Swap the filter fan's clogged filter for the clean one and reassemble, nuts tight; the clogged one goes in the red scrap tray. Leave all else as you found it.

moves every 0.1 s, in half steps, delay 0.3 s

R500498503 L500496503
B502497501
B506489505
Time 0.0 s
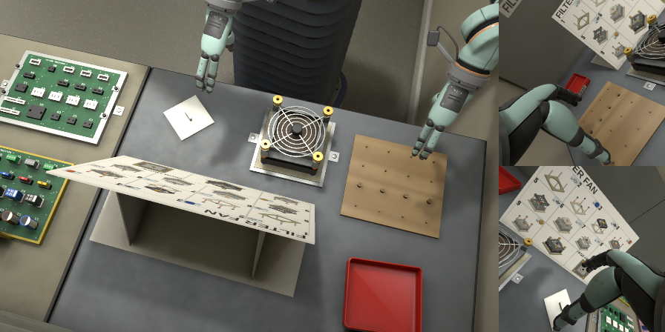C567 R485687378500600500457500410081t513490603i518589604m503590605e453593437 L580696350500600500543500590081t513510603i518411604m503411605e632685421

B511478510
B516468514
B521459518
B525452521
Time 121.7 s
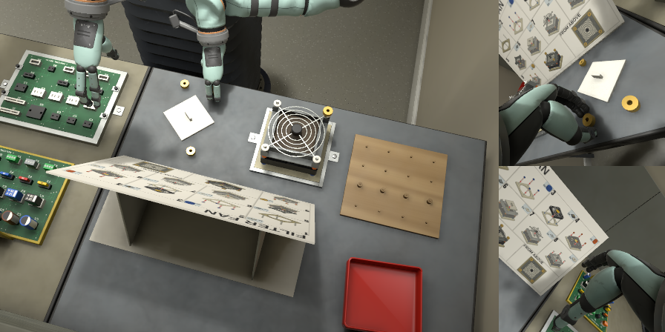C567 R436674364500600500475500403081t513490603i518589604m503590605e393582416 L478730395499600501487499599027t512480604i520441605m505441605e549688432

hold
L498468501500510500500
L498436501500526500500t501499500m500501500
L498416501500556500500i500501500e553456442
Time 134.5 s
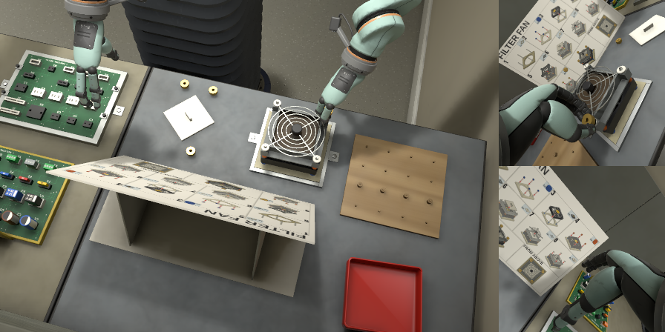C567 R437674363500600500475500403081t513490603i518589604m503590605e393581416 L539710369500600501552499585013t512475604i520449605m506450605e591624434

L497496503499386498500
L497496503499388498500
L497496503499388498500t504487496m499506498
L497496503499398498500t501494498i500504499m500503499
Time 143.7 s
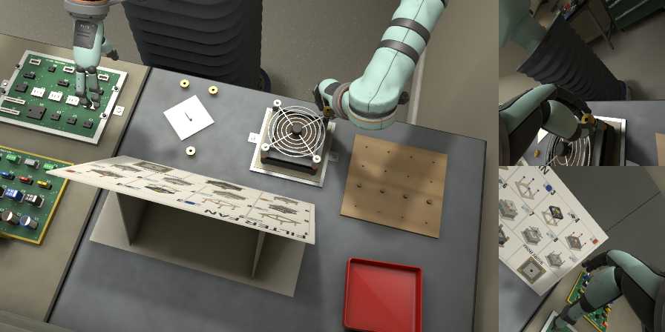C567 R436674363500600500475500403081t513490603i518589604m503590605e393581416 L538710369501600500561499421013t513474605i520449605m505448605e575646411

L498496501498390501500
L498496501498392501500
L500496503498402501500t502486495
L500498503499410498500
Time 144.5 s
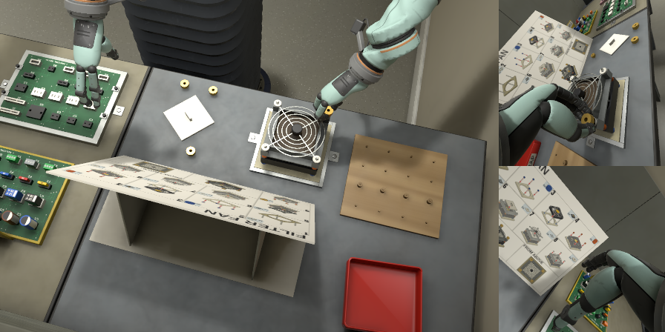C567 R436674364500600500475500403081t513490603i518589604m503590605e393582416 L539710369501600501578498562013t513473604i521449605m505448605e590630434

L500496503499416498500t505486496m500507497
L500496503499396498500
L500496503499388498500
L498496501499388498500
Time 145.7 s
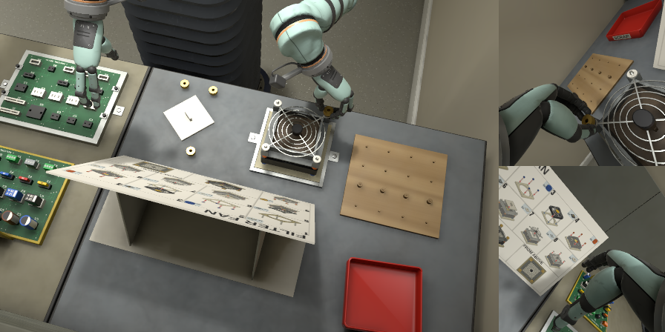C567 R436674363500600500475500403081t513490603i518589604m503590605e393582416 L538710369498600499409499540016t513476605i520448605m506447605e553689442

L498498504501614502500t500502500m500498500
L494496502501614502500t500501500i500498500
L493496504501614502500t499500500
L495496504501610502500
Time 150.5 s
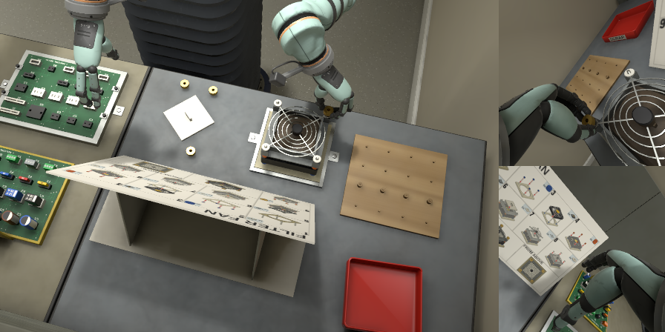C567 R436674363500600500475500403081t513490603i518589604m503590605e393581416 L538710369498600500409498541015t512476605i520448605m504448605e552690443

L501498504501614502500
L497496503501614502500
L494494502500612500500i500499500m500499500
L494494502500612500500m501499500
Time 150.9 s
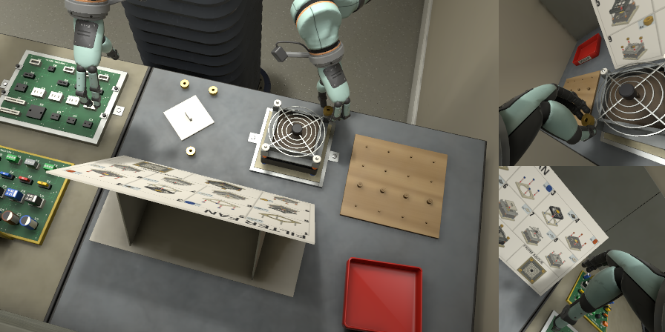C567 R437674364500600500475500403081t513490603i518589604m503590605e393581416 L539710369500600500453500588020t512477604i520445605m504445605e574674446

L496494501500604503500
L498494501500588503500t501500500
L504494499498576501500e499424449
L506494498500578500500e495498478
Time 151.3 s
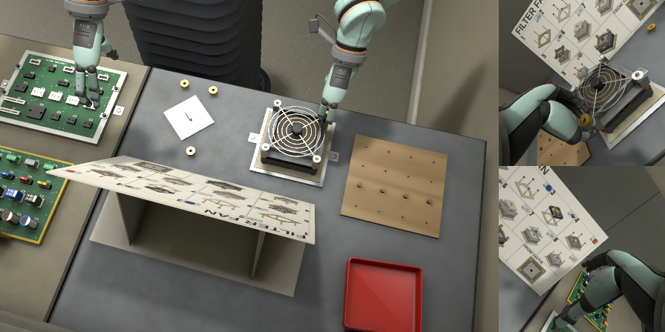C567 R436674364500600500475500403081t513490603i518589604m503590605e393582416 L538710370501600502544498590021t512478604i520444605m505444606e591639443

L500494500500590500500
L495494504500602503500
L495494504500608503500
L496496501501610502500
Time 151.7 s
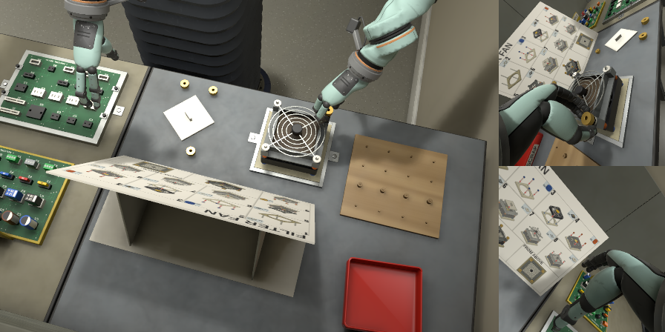C567 R436674363500600500475500403081t513490603i518589604m503590605e393582416 L539710369502600502583498556022t513478604i520444605m505444606e591632437

L496496501502612499500
L497496503502612499500
L497496503502612499500
L500496503499612498500t500496500i500504500m500506499
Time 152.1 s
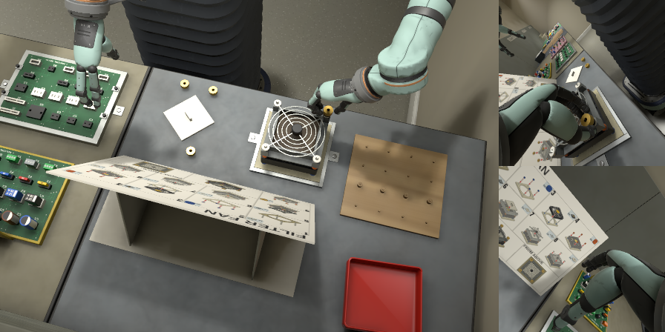C567 R436674364500600500475500403081t513490603i518589604m503590605e393582416 L539710369500600500598500478022t513478604i520444605m505444606e585644428

L500496503499612498500
L500496503500590497500i500504500m500505500
L498496501499546496500t500501500i500504500
Li500504500m500499500
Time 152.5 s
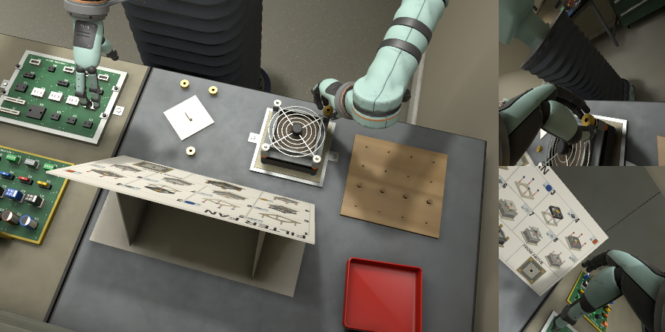C567 R436674363500600500475500403081t513490603i518589604m503590605e393581416 L538710369499600500548500412018t513476604i520445605m505447605e576648413

Lt500496499i499501499m500502499
Lt500490498i499503499m500504498
L501496502500478500500t500491498
L500496503500436500500t501491498i499504499
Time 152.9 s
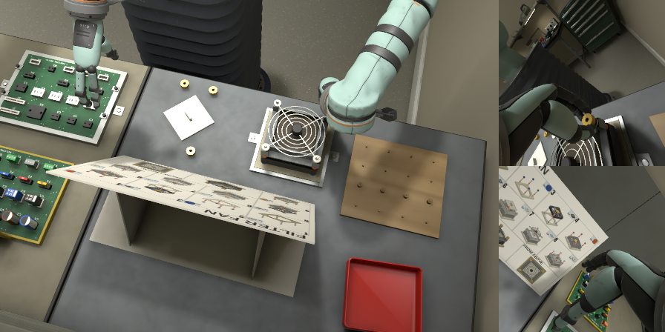C567 R436674364500600500475500403081t513490603i518589604m503590605e393581416 L538710369500600500519500402017t513477604i520448606m505448605e571648408

L500498503500402500500i499505498m499505498
L500496503500390500500t502490497m499506497
L500496503500388500500t502489497i499506498
L500496503500388500500t502488496m500506497
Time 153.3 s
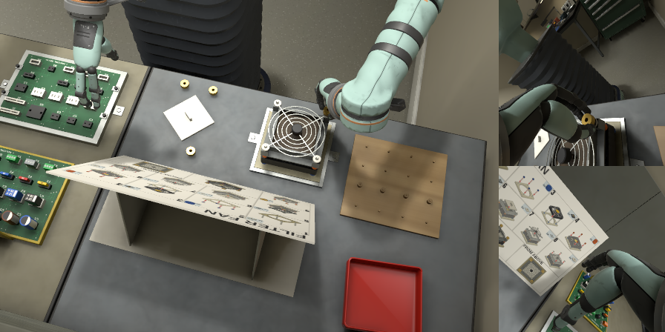C567 R436674363500600500475500403081t513490603i518589604m503590605e393581416 L538710369501600500549500413014t512475604i520448605m506449605e573648410

L500496503498388501500m500506498
L500496503498388501500
L500496503500392500500
L500496503499398498500
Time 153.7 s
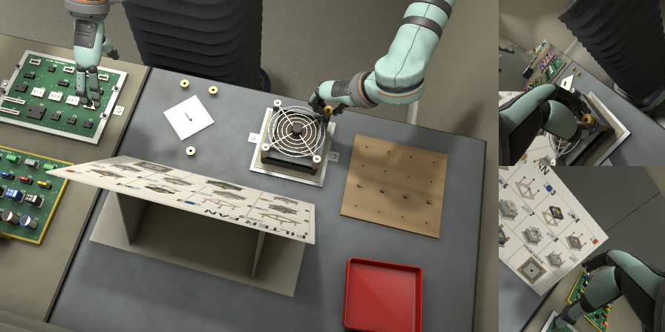C567 R436674364500600500475500403081t513490603i518589604m503590605e393581416 L539710369501600501598499479013t512474604i520448605m505449605e583645424

L500498503497404500500e515442521
L497498503498414501500e510474521
L494496505500424503500e503542541
L494496505498424501500e496598564
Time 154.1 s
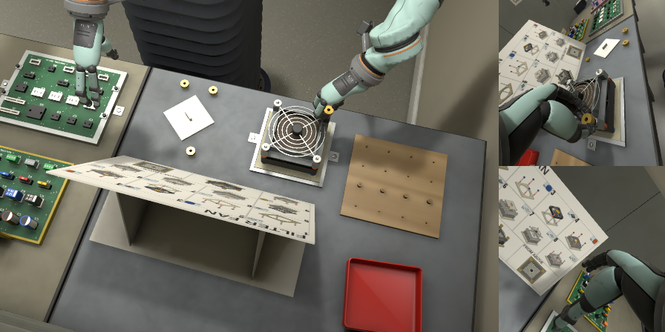C567 R436674364500600500475500403081t513490603i518589604m503590605e393582416 L539710369502600501583498556013t513474604i520448605m505448605e590635436

L500496503497408500500e478624561
L500496503497392500500
L498496501499386498500
L498496501499386498500
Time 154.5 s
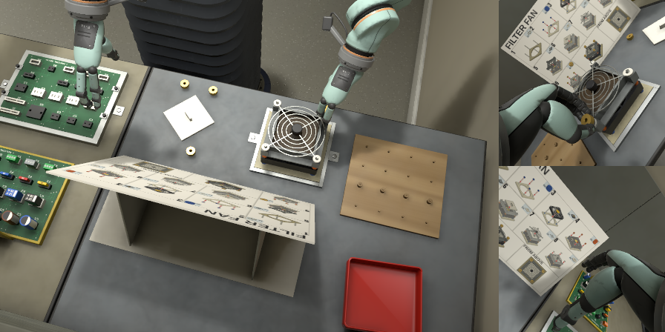C567 R437674363500600500475500403081t513490603i518589604m503590605e393582416 L538710369499600502537498593013t512474604i520449605m505449605e591641444

L500496500497388497500
L500496500499388498500t501492498i499504499m500505498e360630474
L500494500499388498500t500497500i500501500m500501500
L498494501500410497500t500499500i500499500m500499500e316596477
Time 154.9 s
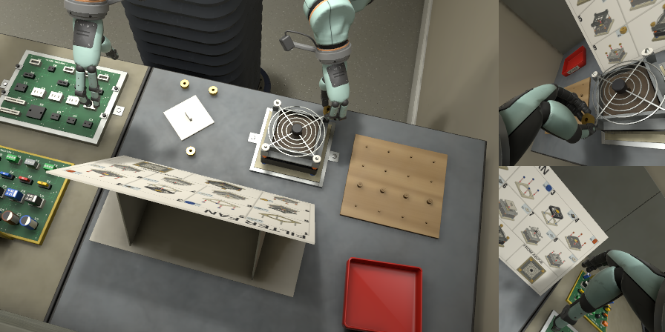C567 R436674364500600500475500403081t513490603i518589604m503590605e393582416 L539710369498600500454499589013t513474604i520448605m505449605e579668448

L497496503500492497500t500500499i500497500m500497500
L497496503500570497500t501500499i500497500m500497500
L502498506500604497500i500497500
L502498506500612500500t500501500
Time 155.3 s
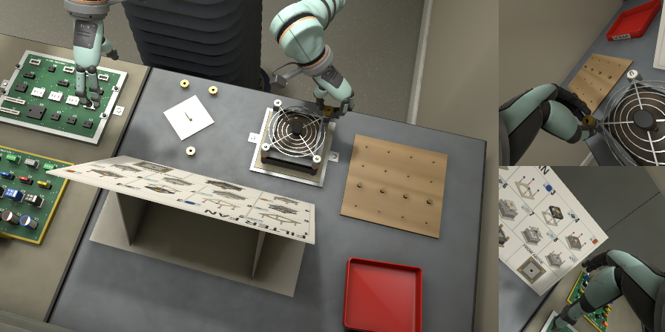C567 R436674363500600500475500403081t513490603i518589604m503590605e393582416 L538710369498600499409499542016t512476604i520448605m505448605e545693443

L498496504501614502500
L494494502501612502500
L494494502500612500500t500499500i500499500m500498500
L494496502498612501500
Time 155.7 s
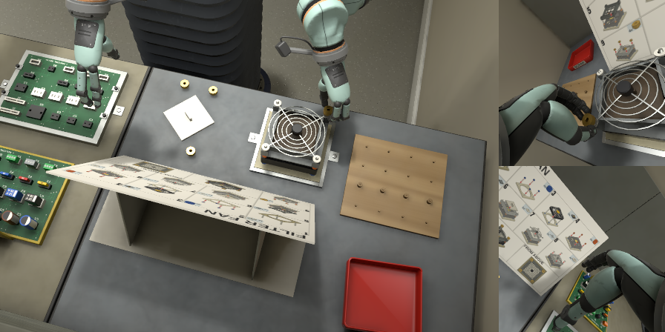C567 R437674364500600500475500403081t513490603i518589604m503590605e393581416 L539710369500600500463500593020t513477604i520445605m505446605e575672448

L497496503500600503500m500498500e527380451
L503494500500586503500e509406445
L506494498500584500500t500501501e497474466
L503494497498594501500e487542482
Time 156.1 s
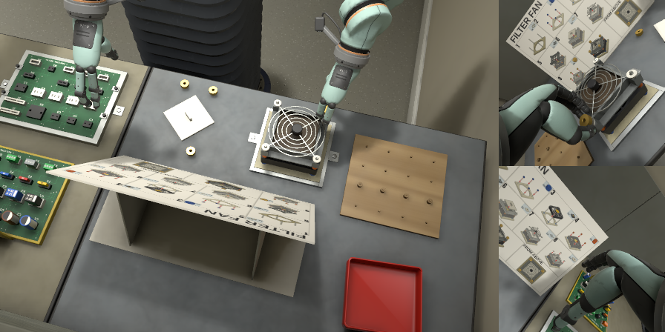C567 R436674363500600500475500403081t513490603i518589604m503590605e393582416 L538710370501600501544498590020t513477604i520444605m505444605e590645446

L497494503500604503500
L495494504500610503500
L496496501501612502500
L496496501500612500500
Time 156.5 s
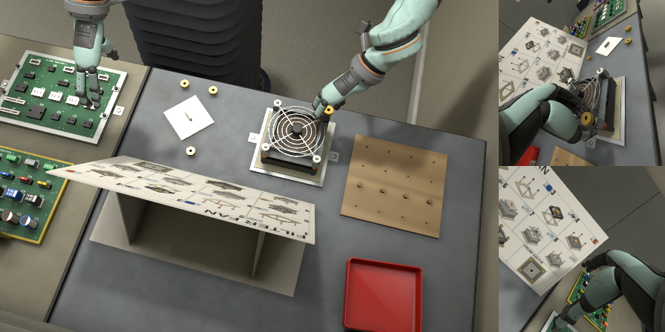C567 R436674363500600500475500403081t513490603i518589604m503590605e393582416 L539710369501600501591499541022t513478605i520444605m505443605e590638438

L497496503500612500500
L497496503500612497500
L498496501500610497500t500494500i500503500m500505500
L500494503500610497500i500504500
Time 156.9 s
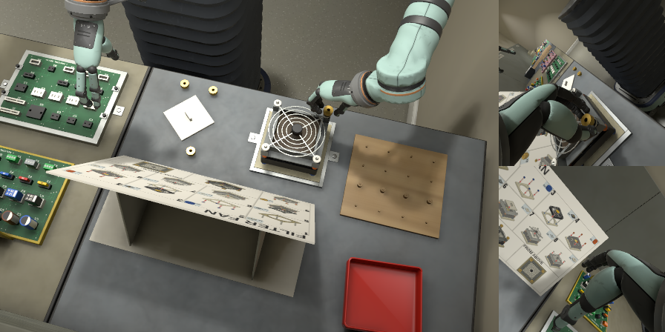C567 R436674363500600500475500403081t513490603i518589604m503590605e393581416 L539710369499600500591501459022t513478605i520444605m505443605e583647425

L500494503499594496500t500494500m500505500
L500496503499552496500t500500499i500504500m500506499
Lt500495499i500501500m500501499
Lt500490497i499503499m500503498
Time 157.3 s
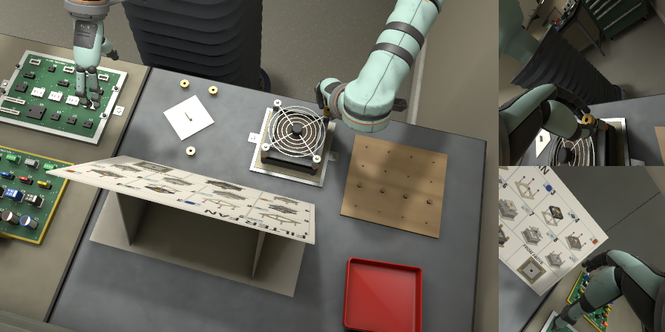C567 R436674363500600500475500403081t513490603i518589604m503590605e393581416 L538710369499600500532500405016t513475605i520446605m505447606e573649411

Lt500484495i499504498m500505497
L498498501500482500500t500483495i499505498
L497498503500436500500t500485495m500506497
L498496504500398500500i499506498m500507497
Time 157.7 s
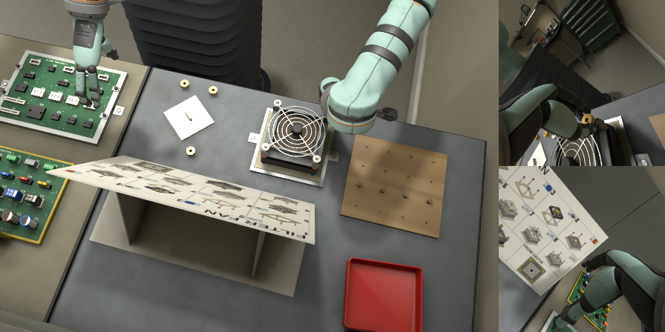C567 R436674364500600500475500403081t513490603i518589604m503590605e393581416 L539710369500600500519500402014t513474605i520447605m505448605e571648408

L498496504500384500500
L498496504498382501500
L498496504498382501500e547494581
L497496503500384500500
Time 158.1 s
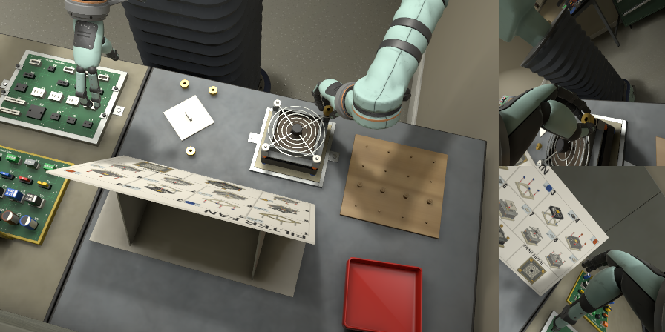C567 R436674363500600500475500403081t513490603i518589604m503590605e393581416 L539710369501600501567500426013t512473604i520447605m505448605e575648413

L498498501500384500500
L498496501497388500500t503486496
L498496501497400500500
L498498501498410501500e515452521
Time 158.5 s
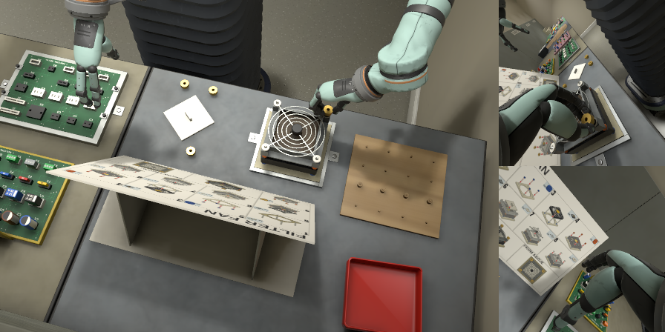C567 R436674364500600500475500403081t513490603i518589604m503590605e393581416 L539710369501600501600499506013t512473604i520448605m505448605e585646430

L495498504498416501500e509498532
L494498505498416501500e495576559
L497496503498410501500e477620566
L500496503499398498500
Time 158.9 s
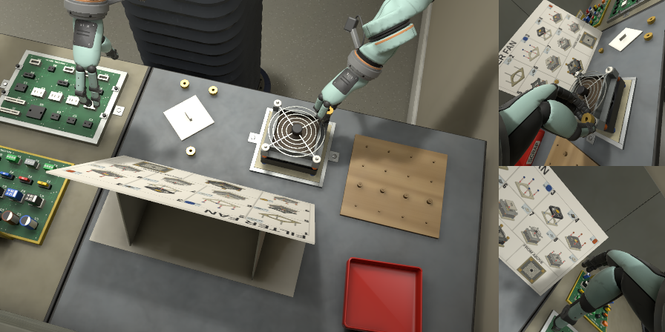C567 R436674364500600500475500403081t513490603i518589604m503590605e393582416 L539710369501600501570499572013t513473605i520447605m505448605e591635439

L498498501499386498500
L497496500499380498500
L498496501499380498500e390632480
L500496500500382497500
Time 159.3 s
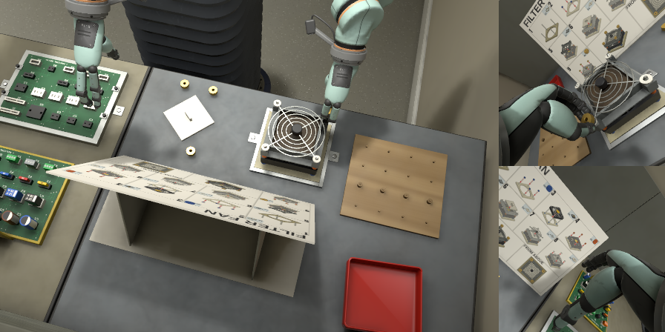C567 R436674364500600500475500403081t513490603i518589604m503590605e393582416 L539710369499600501505499600013t513473605i520447605m505448605e587655450

L500496500500382497500
L499494498500384497500e272596459
L497496503502388499500t501484495m500505499
L492500506504428499500
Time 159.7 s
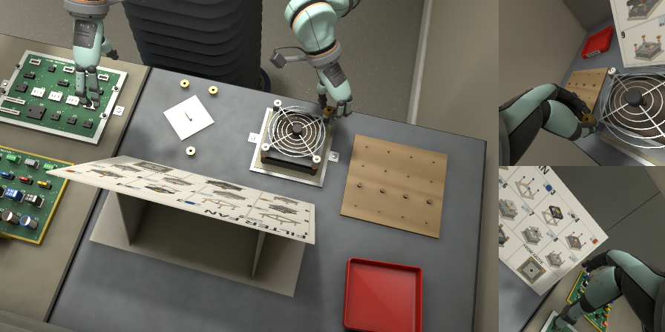C567 R436674364500600500475500403081t513490603i518589604m503590605e393582416 L539710369498600499424499565013t513474605i520448604m505449605e563683447

L491502505505474496500
Lm500507497
hold
hold
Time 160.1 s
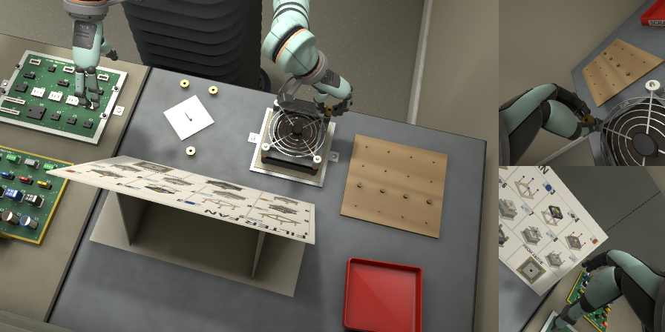C567 R436674363500600500475500403081t513490603i518589604m503590605e393581416 L538709369499600499400499506013t514473605i520448605m505448606e522696439

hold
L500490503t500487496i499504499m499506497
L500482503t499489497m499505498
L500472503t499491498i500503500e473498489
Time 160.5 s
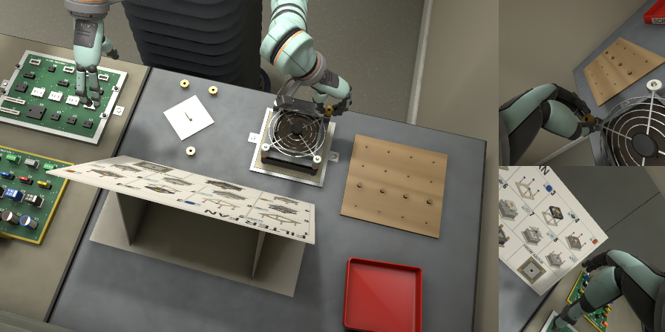C567 R436674364500600500475500403081t513490603i518589604m503590605e393581416 L538710369500600500400500505013t514473605i520448605m506448606e521696438

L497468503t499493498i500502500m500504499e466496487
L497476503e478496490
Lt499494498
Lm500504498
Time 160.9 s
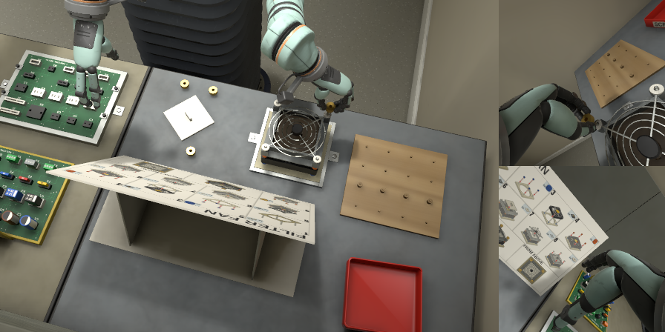C567 R436674363500600500475500403081t513490603i518589604m503590605e393581416 L539706369500600500400500505013t514473605i520447605m505448606e518696437

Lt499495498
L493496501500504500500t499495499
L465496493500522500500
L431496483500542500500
